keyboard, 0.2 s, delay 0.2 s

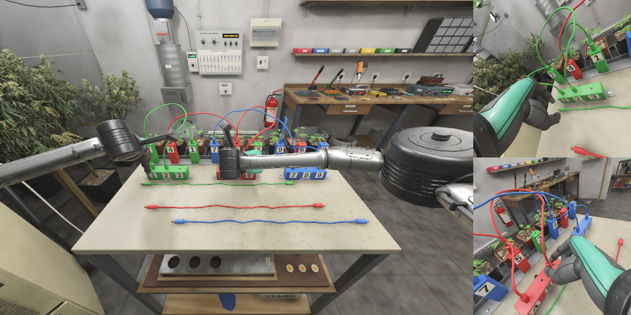R 30 349 471, -25 69 68, 94 0 34, 2, tips 15 35 124, 16 58 126, 7 45 63, -10 43 56, -22 42 51. L -288 318 402, -13 97 18, 45 22 -86, 12, tips 15 -27 124, 15 -66 125, 7 -44 74, -10 -40 66, -22 -39 60. Base. Head 0 28. Camera 451, 0 58 81, 100 0 0

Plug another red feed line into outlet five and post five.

R> x2
